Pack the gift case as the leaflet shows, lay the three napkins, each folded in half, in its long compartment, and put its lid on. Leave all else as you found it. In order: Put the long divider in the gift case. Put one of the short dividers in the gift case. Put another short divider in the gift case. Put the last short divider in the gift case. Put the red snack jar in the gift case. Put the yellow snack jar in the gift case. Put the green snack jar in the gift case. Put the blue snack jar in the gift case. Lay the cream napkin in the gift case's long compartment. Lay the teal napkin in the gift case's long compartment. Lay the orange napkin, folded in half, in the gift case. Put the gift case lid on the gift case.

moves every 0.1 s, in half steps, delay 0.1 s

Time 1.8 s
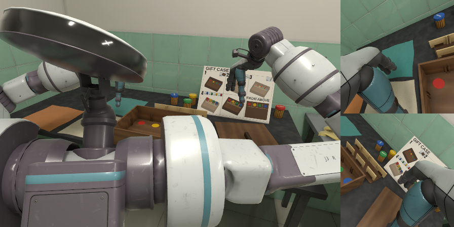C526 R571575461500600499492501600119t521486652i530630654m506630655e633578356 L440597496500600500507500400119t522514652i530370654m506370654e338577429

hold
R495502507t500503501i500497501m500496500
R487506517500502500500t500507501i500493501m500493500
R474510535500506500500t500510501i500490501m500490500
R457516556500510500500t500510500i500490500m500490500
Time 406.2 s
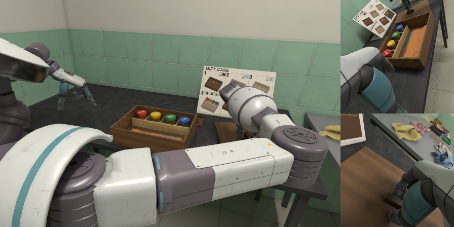C526 R597632466500600500600500494032t521532653i530584654m506584654e575574352 L400594466500600500407500463084t521514652i521373654m509446593e270573431

Rt500503500i500497500m500496500
Rt500503500i500496500m500496500
Rt500503500i500496500m500496500
Rt500503500i500496500m500496500
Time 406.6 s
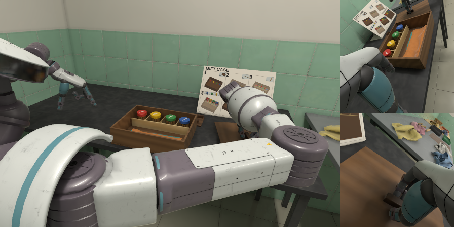C526 R597632466500600500600500494024t521536653i530580654m506579654e575574352 L400594466500600500407500463084t521514652i521373654m509446593e270573431

Rt500503500i500496500m500501500
Rt500503500i500501500m500501500
Rt500503500
Rt500503500
Rt500503500
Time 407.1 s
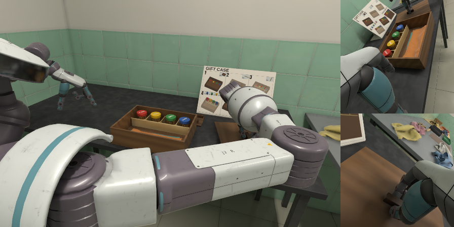C526 R597632466500600500600500494019t522540653i530579654m506579654e575574352 L400594466500600500407500463084t521514652i521373654m509446593e270573431

Rt500503500
Rt500503500
Rt500504498i500497499m500498499
Rt502518494i500488497m500493498
Rt503530488i499480493m501489496
Rt504533486i499479492m501488495
Ri499479492
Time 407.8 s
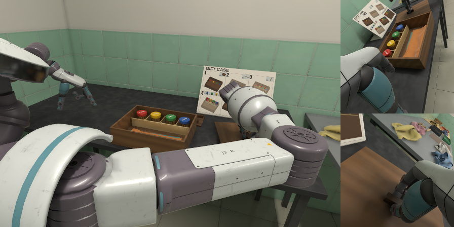C526 R597632466500600500600500494012t522545652i529577654m506577654e575574352 L400594466500600500407500463084t521514652i521373654m509446593e270573431

Rm500488495
hold
hold
hold
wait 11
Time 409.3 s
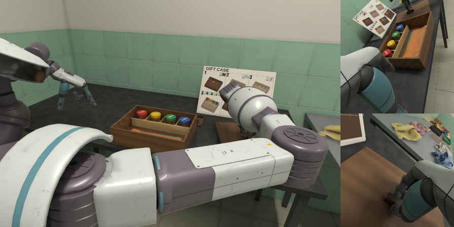C526 R597632466500600500600500494012t521545652i529577654m505577654e575574352 L400594466500600500407500463084t521514652i521373654m509446593e270573431

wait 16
R500496500
R500492500
R500484500e500488500
R500478500
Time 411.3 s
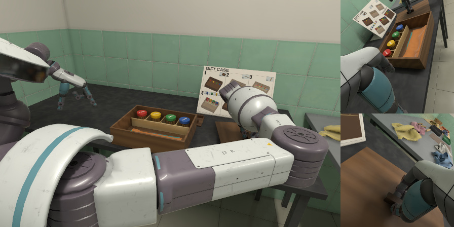C526 R597631466500600500600500494012t521545652i529577654m505577654e575574352 L400594466500600500407500463084t521514652i521373654m509446593e270573431

R498474500t503532486i501478492
R496472499500498500500
R496468499
R496464499500496500500
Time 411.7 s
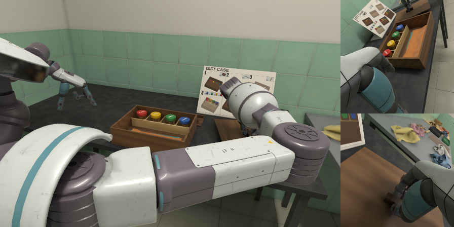C526 R597626466500600500600500495012t521545652i531576654m505577654e575572352 L400594466500600500407500463084t521514652i521373654m509446593e270573431

R493462497500494500500
R493460497500494500500
R493460497500494500500
R493464497
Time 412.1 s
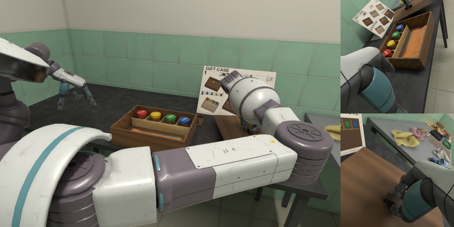C526 R596619466500600500600500499012t521545652i531576654m505577654e575571351 L400594466500600500407500463084t521514652i521373654m509446593e270573431

R495472497500496500500
R498480498
R498488500500498500500
R498494500e500492500
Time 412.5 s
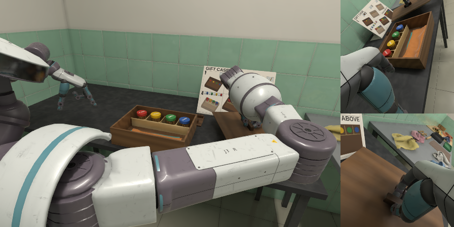C526 R595614465500600500600500501012t521545652i531576654m505577654e575570350 L400594466500600500407500463084t521514652i521373654m509446593e270573431

Re500490498
hold
hold
hold
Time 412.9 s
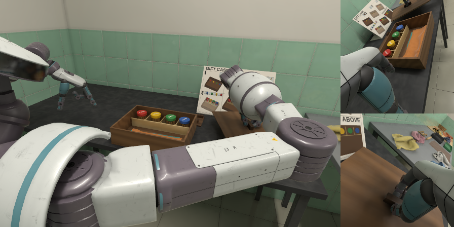C526 R595614465500600500600500501012t521545652i531576654m505577654e575568350 L400594466500600500407500463084t521514652i521373654m509446593e270573430

hold
hold
hold
hold
hold
hold
hold
hold
hold
hold
hold
hold
Rt504532486
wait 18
Rt505532486
hold
